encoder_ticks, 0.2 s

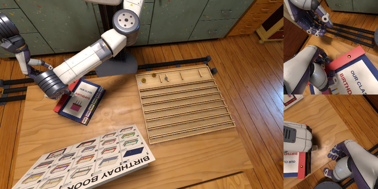R joints 59 49 -62 109 64 -82 104, 529 -153 102, -16 59 -79, 67 -52 -53, 31, tips 15 24 124, 21 70 125, 4 70 125, -13 71 121, -27 73 109. L joints 77 -2 -85 41 103 -76 -63, 597 -66 52, -5 21 -98, 23 95 19, 9, tips 18 -30 107, 18 -63 108, 6 -45 63, -10 -43 56, -22 -42 51. Torso joints 656. Base. Camera 815 269 656, -40 3 -92, -11 99 8
2717,2601,1337,3290,2782,1112,3230,31,15,24,124,21,70,125,4,70,125,-13,71,121,-27,73,109,2923,2023,1081,2513,3217,1186,1331,9,18,-30,107,18,-63,108,6,-45,63,-10,-43,56,-22,-42,51,656,0,0,2048

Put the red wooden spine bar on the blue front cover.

2717,2602,1338,3290,2782,1113,3230,31,15,24,124,21,70,125,4,70,125,-13,71,121,-27,73,109,2917,2018,1081,2502,3214,1190,1323,0,19,-37,103,19,-56,105,6,-45,63,-10,-43,56,-21,-41,52,656,0,0,2048
